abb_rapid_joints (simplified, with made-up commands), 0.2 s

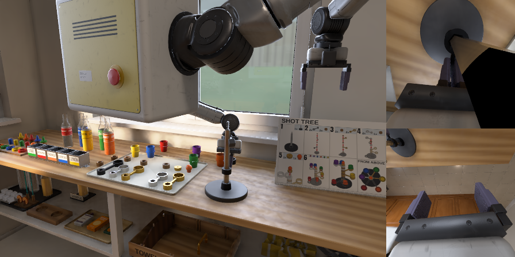R joints -21 125 16 124 114 -66 20, 397 -364 1238, 0 0 -100, 34 -94 0, 94. L joints 66 9 -100 76 85 -71 -91, 459 -33 899, -24 -9 -97, -37 93 0, 7. Torso joints 562. Base. Camera -432 -508 1294, 78 58 -23, 59 -81 0
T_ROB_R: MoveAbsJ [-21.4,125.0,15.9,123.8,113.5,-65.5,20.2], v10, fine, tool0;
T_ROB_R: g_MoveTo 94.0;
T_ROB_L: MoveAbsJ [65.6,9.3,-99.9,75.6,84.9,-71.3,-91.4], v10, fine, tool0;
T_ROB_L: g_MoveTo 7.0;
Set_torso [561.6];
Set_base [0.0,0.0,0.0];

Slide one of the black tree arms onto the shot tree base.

T_ROB_R: MoveAbsJ [-21.4,125.0,15.9,123.7,113.6,-65.5,20.2], v10, fine, tool0;
T_ROB_L: MoveAbsJ [63.4,8.1,-100.6,71.7,84.0,-69.5,-93.6], v150, fine, tool0;
T_ROB_L: g_MoveTo 0.0;
Set_base [0.0,-0.1,0.0];
